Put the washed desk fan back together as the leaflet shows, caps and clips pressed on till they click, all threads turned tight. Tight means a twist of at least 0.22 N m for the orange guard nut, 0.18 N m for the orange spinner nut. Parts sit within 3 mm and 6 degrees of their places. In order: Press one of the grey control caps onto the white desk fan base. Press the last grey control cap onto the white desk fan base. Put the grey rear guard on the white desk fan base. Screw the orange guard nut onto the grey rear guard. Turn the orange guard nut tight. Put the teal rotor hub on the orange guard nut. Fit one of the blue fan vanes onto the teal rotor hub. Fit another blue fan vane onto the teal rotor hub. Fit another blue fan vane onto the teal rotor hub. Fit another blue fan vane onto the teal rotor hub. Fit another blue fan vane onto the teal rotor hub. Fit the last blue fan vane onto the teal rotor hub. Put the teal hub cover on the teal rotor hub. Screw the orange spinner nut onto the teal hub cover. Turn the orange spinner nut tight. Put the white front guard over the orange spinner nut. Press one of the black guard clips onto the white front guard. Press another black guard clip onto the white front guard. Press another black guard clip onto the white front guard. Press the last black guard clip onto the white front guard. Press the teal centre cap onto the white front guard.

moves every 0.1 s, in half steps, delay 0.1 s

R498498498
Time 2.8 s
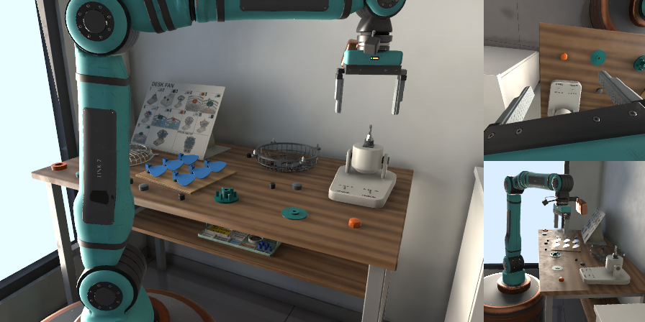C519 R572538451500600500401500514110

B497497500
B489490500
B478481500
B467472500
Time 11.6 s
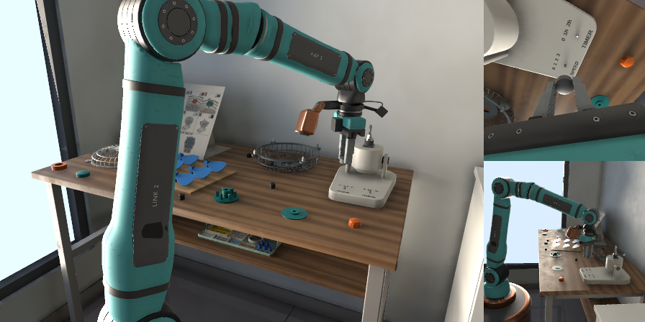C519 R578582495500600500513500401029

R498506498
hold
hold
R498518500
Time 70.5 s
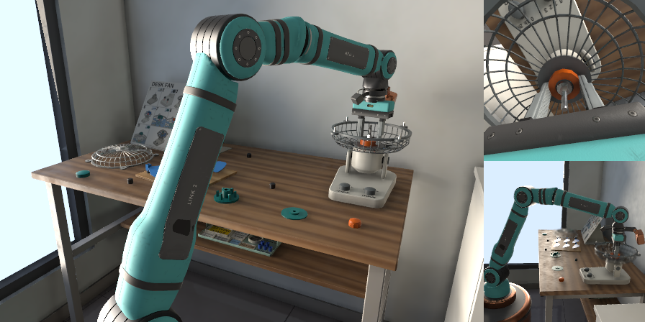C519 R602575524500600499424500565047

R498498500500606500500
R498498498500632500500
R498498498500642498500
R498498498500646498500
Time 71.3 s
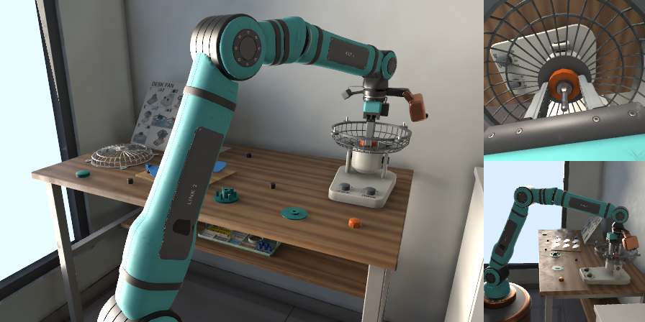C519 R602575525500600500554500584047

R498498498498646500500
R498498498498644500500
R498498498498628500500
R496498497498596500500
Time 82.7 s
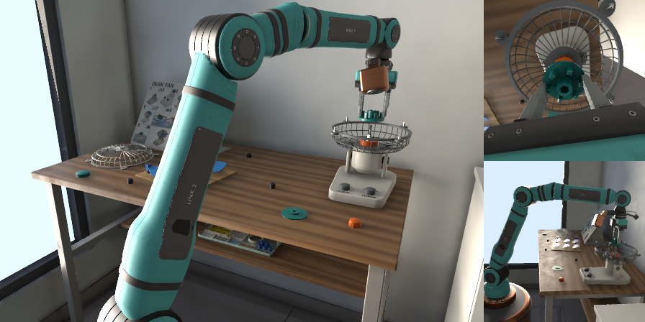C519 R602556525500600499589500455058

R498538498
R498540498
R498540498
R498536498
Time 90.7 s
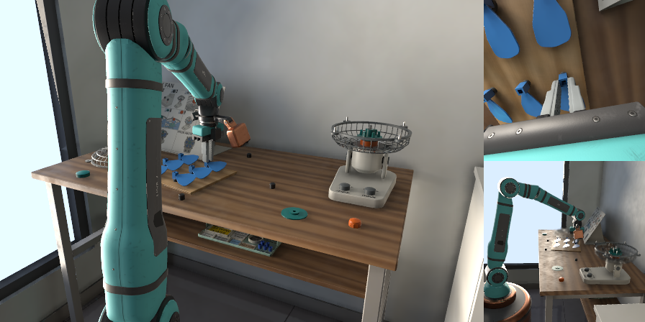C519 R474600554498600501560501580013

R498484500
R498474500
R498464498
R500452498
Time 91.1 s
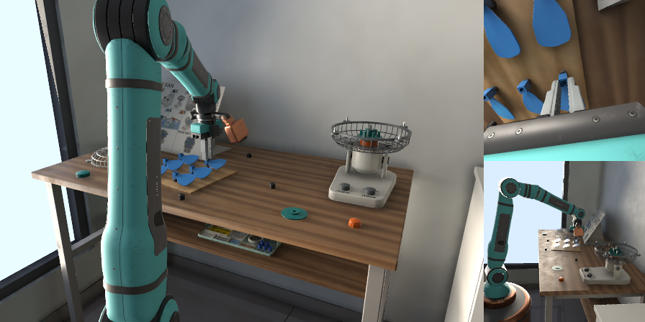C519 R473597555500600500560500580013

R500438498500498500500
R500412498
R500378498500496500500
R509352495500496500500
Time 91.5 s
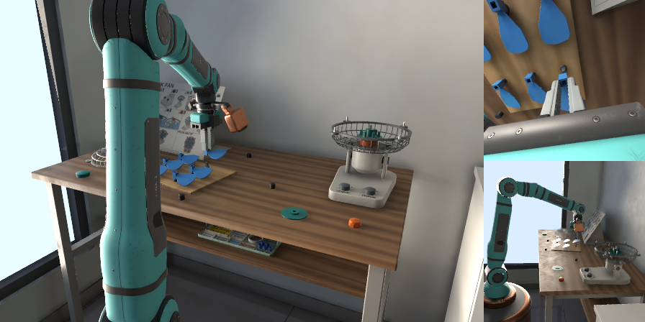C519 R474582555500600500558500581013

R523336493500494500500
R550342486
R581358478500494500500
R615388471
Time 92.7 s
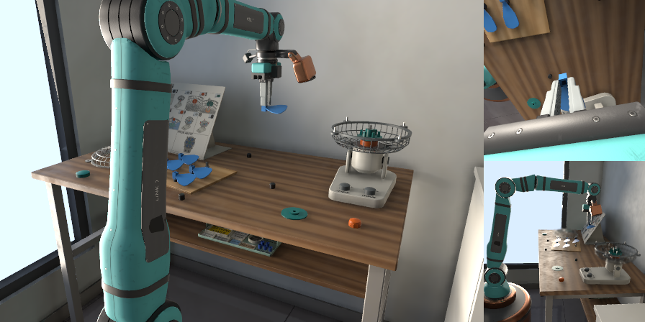C519 R529549541499600499552501585013

R671492454500496498500
R671492456500496498500
R671492456500496498500
R671492456500494498500
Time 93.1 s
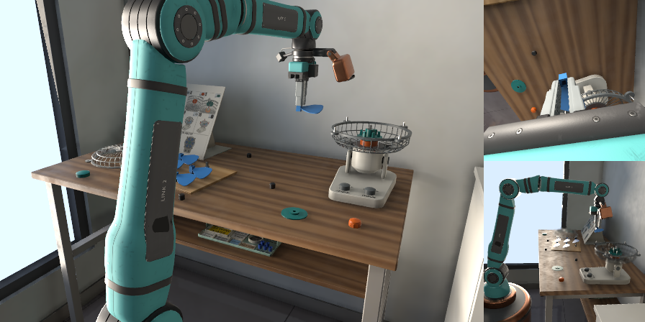C519 R559547533499600500550501587013

R671492454
R671492454498496498500
R671494454498496498500
R669498456
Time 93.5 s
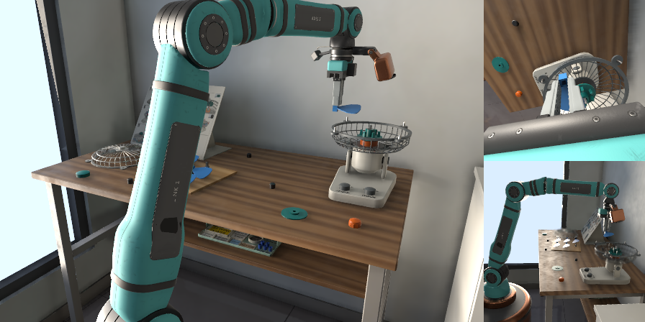C519 R583546527500600499548501588013

R667504455500496500500
R642516462500496500500
R598536473500496498500
R550540484
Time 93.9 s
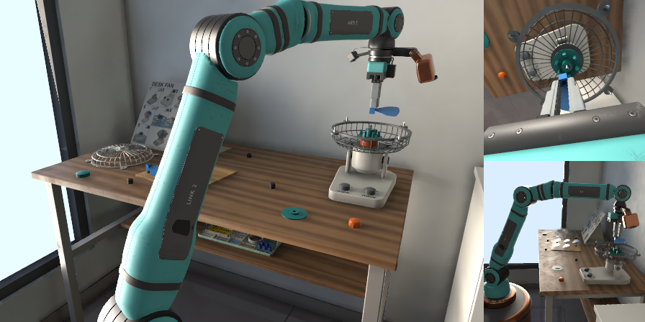C519 R607549521499600499546501589013

R519528494500498498500
R504512497
hold
hold
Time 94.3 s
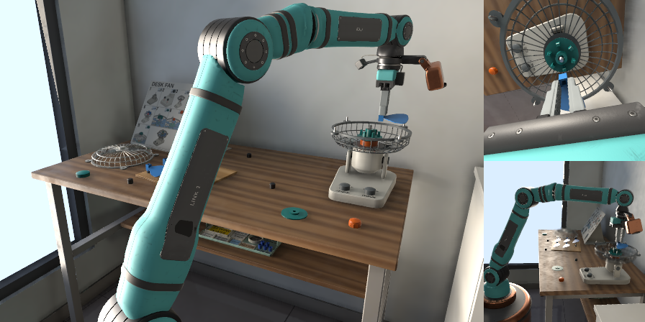C519 R609553521500600499545501589013

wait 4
R496496497
hold
hold
R496514499504500499500
R496532499508502497500
R498542500
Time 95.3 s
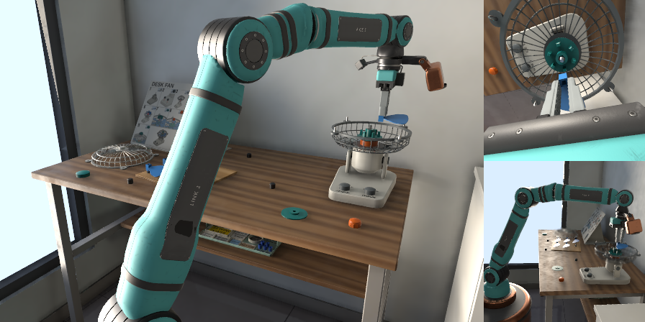C519 R609554521500600500545500589013

R498542500
R498538500502500498500
R498534498
R498528498
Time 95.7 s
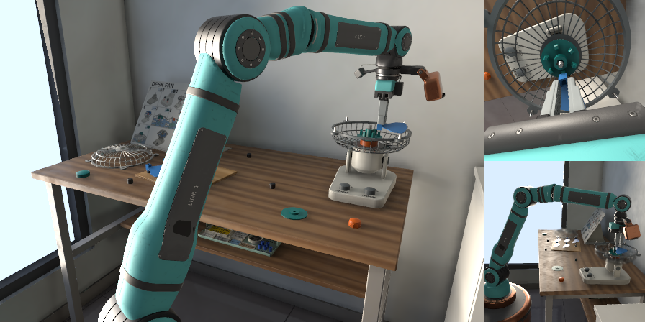C519 R609561521501600503546497589013

R496526497
hold
hold
hold
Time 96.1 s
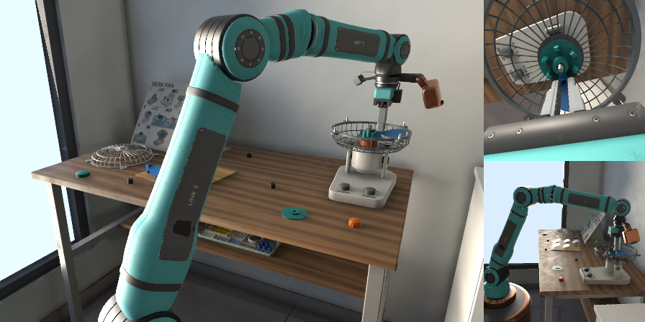C519 R609565521501600503546497589013

R498498498
hold
hold
hold
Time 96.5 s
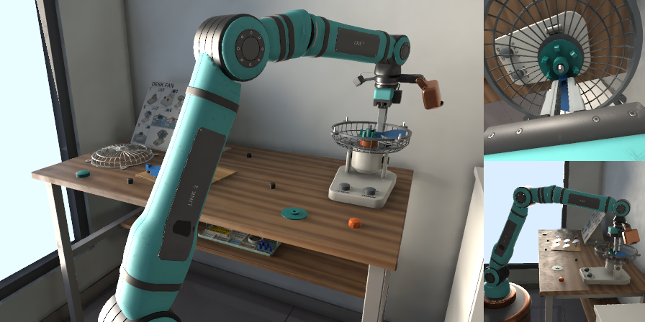C519 R609565521501600503546497589013

R498498500500500500510
R498498500500500500505
R498494500
R498474498
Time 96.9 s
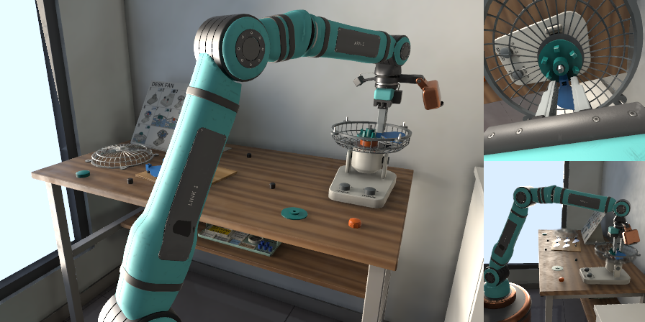C519 R609565521501600503546497589018

R494450497
R476426501
R449416505500502500500
R404430510500504500500
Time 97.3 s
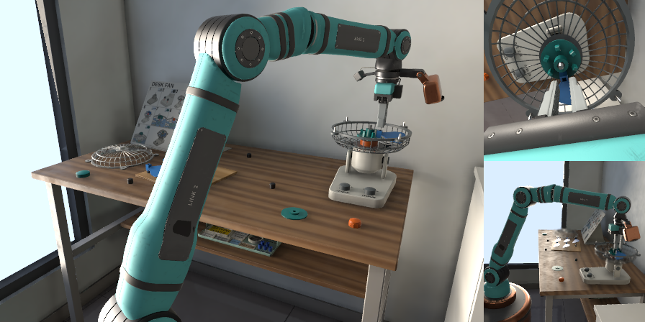C519 R608558521501600503546497589018

R367452513500504502500
R340476517500504502500
R330492518500504502500
R328502518502504502500
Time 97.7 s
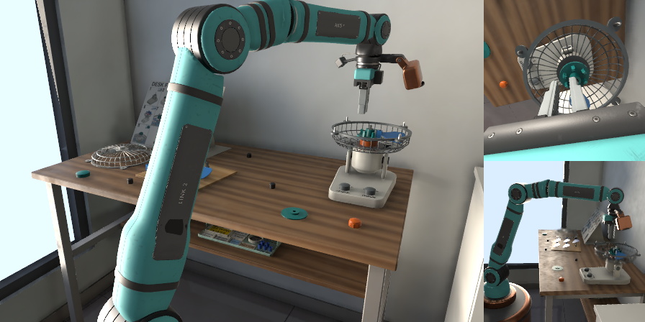C519 R588551524501600503548497588018

R326506518502504502500
R326506518502504502500
R326508520500504502500
R326508520499504504500
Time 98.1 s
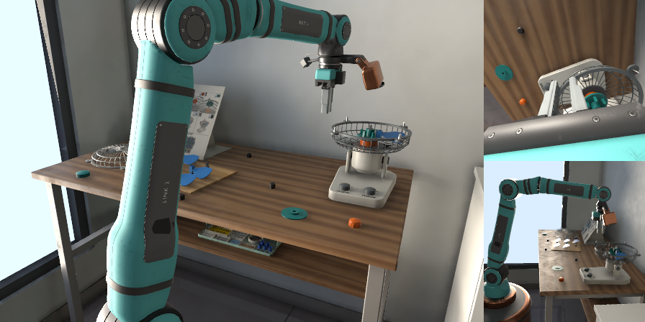C519 R561552527500600503550497587018

R326508520499504504500
R326508520499504504500
R326506518502504502500
R326508518502504502500
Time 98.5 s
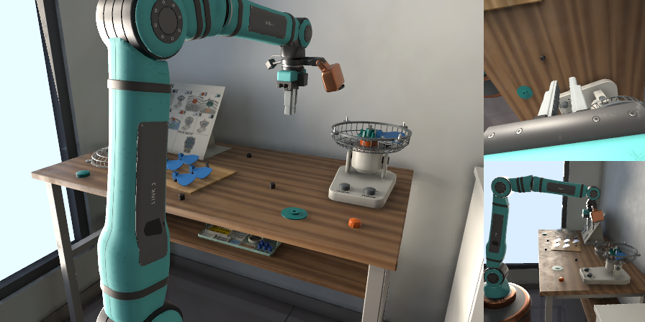C519 R534554530499600503552498585018

R324508517502504502500
R324508519499504504500
R326508522499504504500
R326508520499504504500
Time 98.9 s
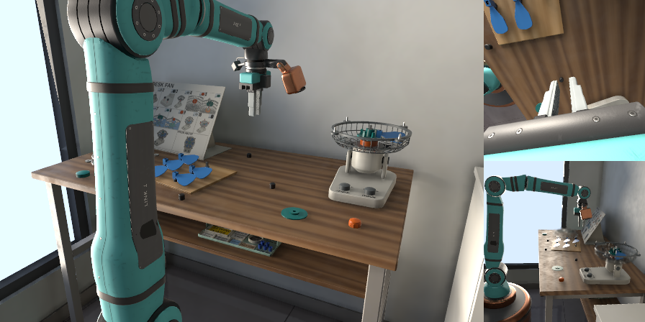C519 R503556534498600503554498584018

R326512520501504504500
R328524520501504504500
R336542519501506504500
R359574516
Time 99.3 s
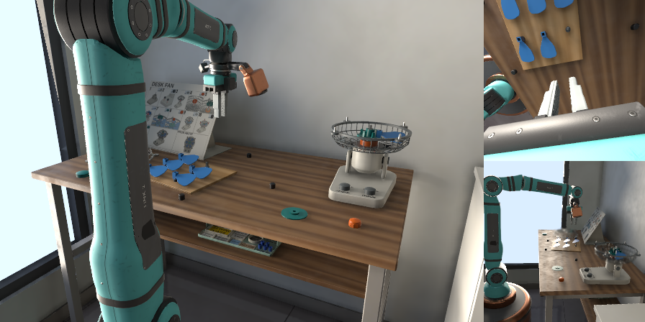C519 R480558536498600503556499583018

R387608513499506504500
R426634509
R461648505501504504500
R484632500
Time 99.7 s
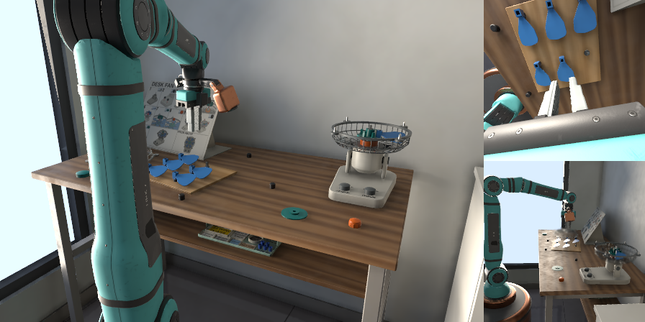C519 R462578539496600503559500581018

R496604497502502502500
R498562498
R500532498
hold
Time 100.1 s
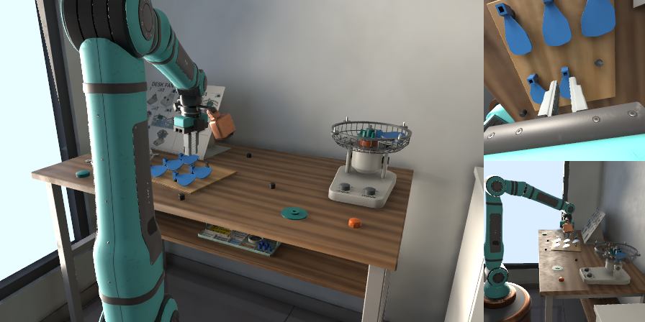C519 R462591539495600504559500581018

hold
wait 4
R502498500
hold
hold
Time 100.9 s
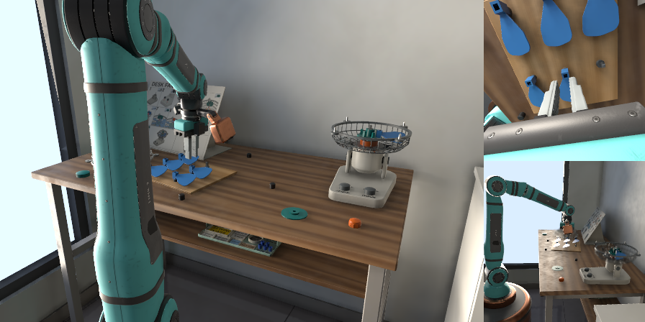C519 R462592539495600504559500581018

hold
hold
R502516498500500500506
R504534499
R504546501
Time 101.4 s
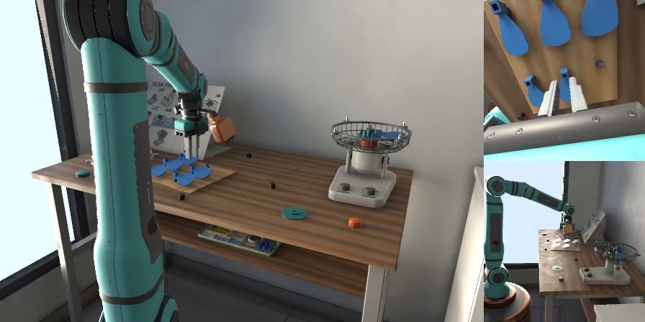C519 R462593539495600504559500581024

R502546498
R500530498
hold
hold
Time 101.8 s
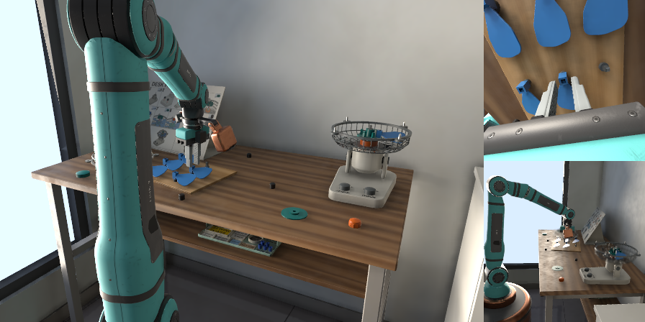C519 R462600539495600503559500581024

hold
hold
R500500500
R500502500
hold
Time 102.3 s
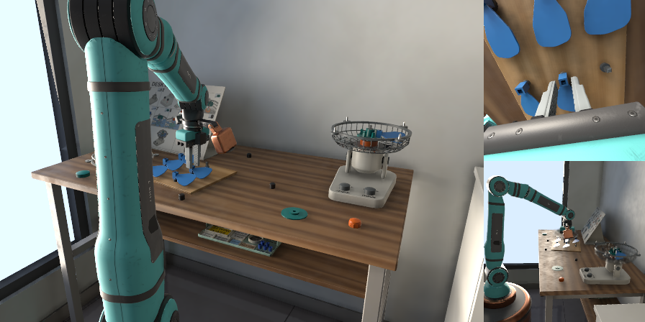C519 R462600539495600504559500581024

hold
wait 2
R500498498500500500476
hold
hold
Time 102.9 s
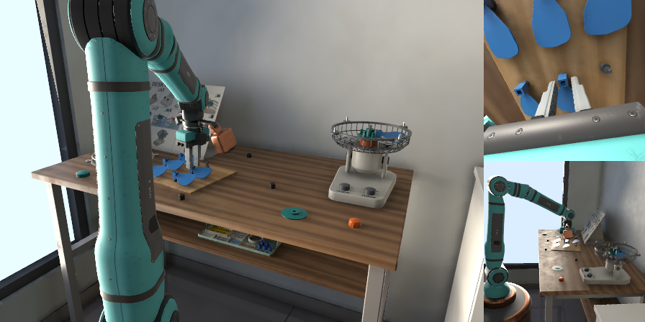C519 R462601539495600503559500581015

hold
R498498498496500497500
R498496498493500491500
R498492498493500489500
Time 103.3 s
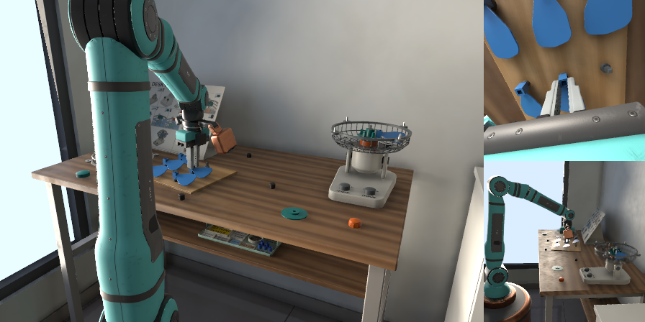C519 R462601539497600502559500581013

R498484498495500493500
R498474498
R500464498498500500500
R500452498500492500500
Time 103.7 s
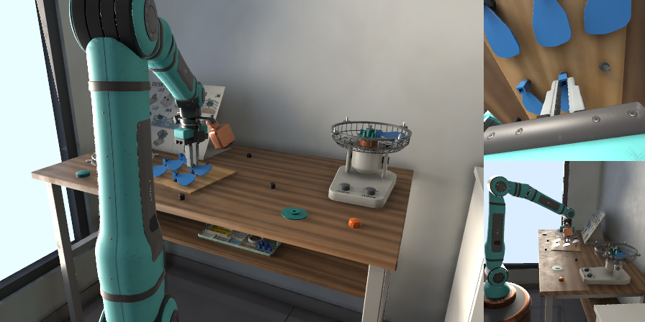C519 R462598539500600500559500581013

R500436498500480500500
R500408500500460500500
R502374500500438500500
R508352497500422500500
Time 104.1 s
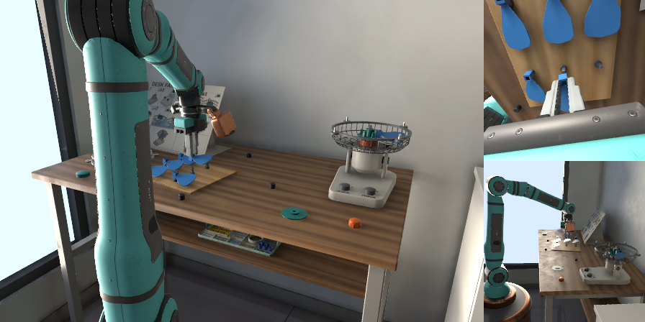C519 R462585539500600500544500590013

R521346495500412500500
R539356495500408500500
R559374494500406500500
R582396491500406500500
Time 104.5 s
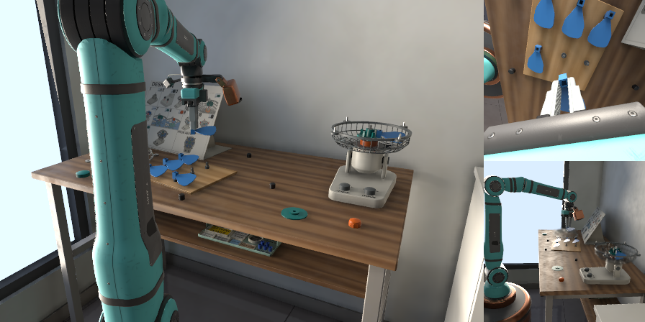C519 R467563539500600499497501600013

R606416488500406500500
R629440487500406500500
R651460485500406500500
R666476483502406500500
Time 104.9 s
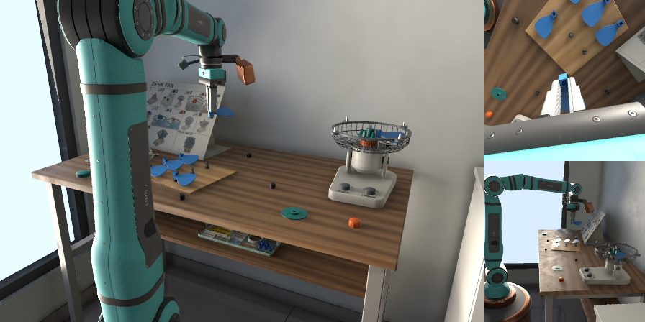C519 R489551537500600499442500582013

R674484482502406500500
R678488483502406498500
R680490483500406498500
R682490481500406498500
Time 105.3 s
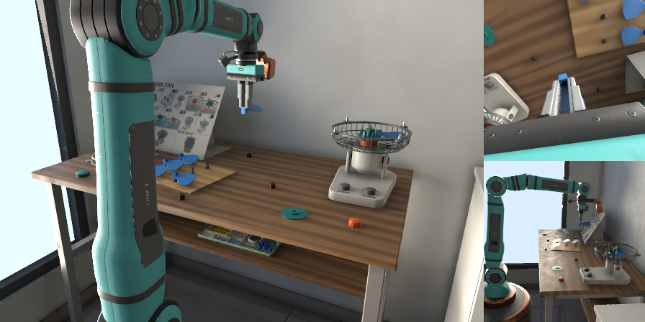C519 R517549535499600500410499543013

R682490481500406498500
R680490481500404498500
R680490481500404498500
R678490483500406498500
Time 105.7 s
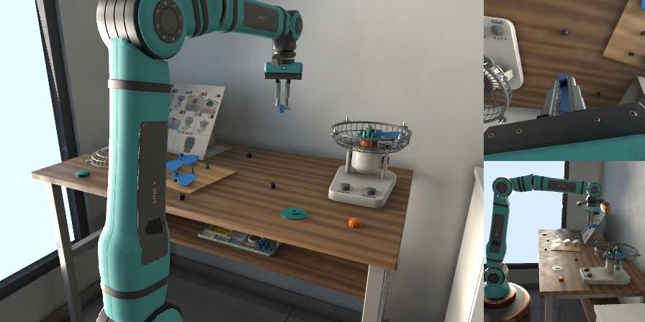C519 R542548533499600500400499499013

R678490483500406500500
R678490483500406500500
R678492483500406500500
R674496482498406498500
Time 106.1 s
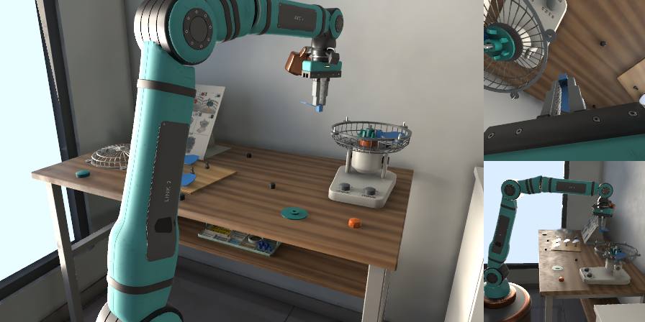C519 R570547530499600500414499450013

R666502481498406498500
R635516485498416498500
R590534490500434498500
R545538494500456498500
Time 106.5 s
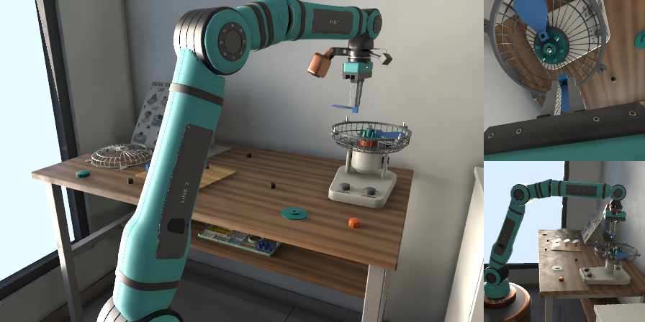C519 R593549528499600500446499416013

R517526496500474498500
hold
R500504498500496500500
hold
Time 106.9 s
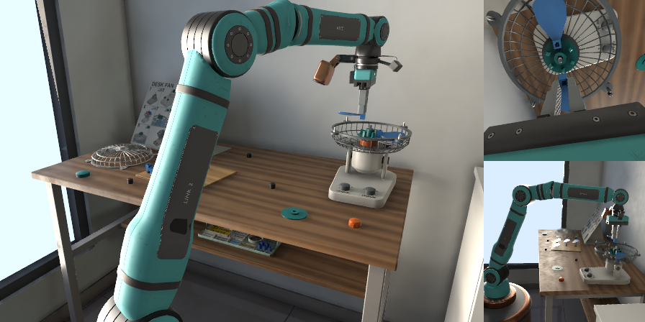C519 R596553528500600500455500410013

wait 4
R496496499
hold
hold
R498510500496506501500
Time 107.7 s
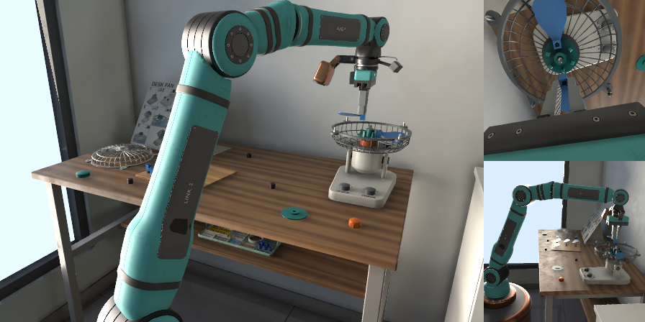C519 R596553528500600500455499411013

R500524500492510501500
R500538500492510501500
R500542500494506501500
R498538500
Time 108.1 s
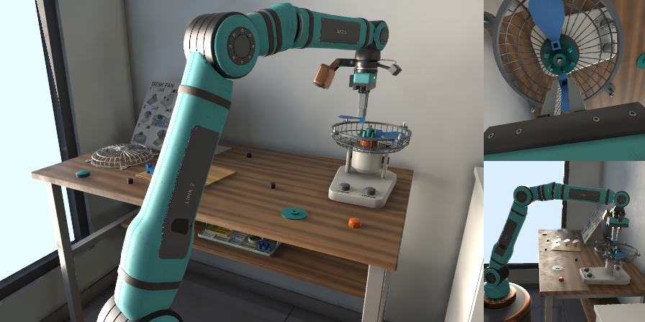C519 R596557528499600496451496413013

R496534499
R496530499
R496526499
R496518499
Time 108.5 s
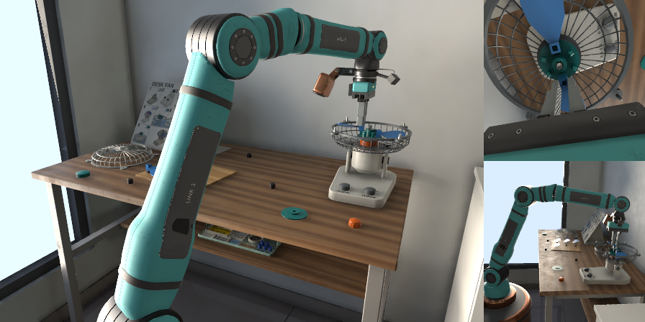C519 R596564528499600495451495413013

hold
hold
hold
hold
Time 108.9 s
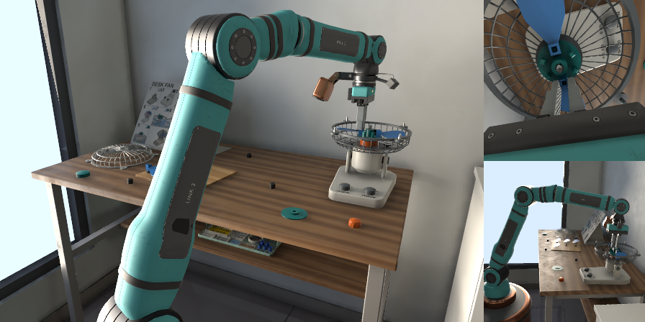C519 R596565528499600495451495413013

R498496500500500500510
R498496500500500500505
hold
hold
R498484498
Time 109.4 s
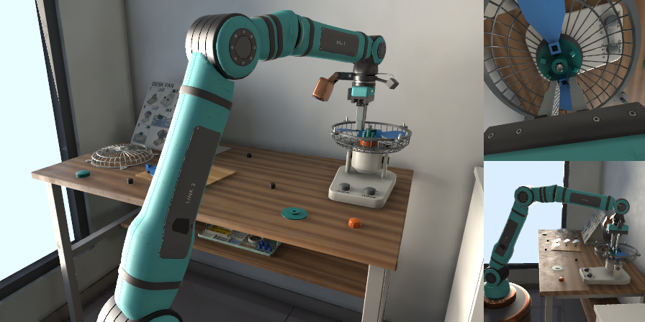C519 R596565528499600495451495413018

R496464497
R486440498502502500500
R466420498
R430422497502502500500
